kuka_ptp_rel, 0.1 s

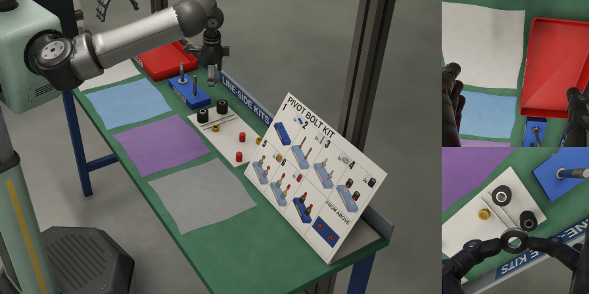R joints 111 33 -119 86 -74 18 96, 597 -239 159, 0 0 -100, 70 71 0, 28, tips 0 -25 129, 23 91 139, 0 21 131, -23 82 143. L joints 121 36 -127 84 -75 26 -58, 597 302 221, -1 0 -100, 98 -20 -1, 126, tips 0 76 145, 23 -74 147, 0 -74 147, -23 -74 147. Torso joints 743. Base. Camera -493 -1448 1224, 52 56 -64, 73 -68 0

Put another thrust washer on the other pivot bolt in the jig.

R: PTP_REL {A1 -0.27, A2 -1.40, A3 0.33, A4 -0.57, A5 0.48, A6 0.24, A7 4.90}
R: GRIP(13.2)
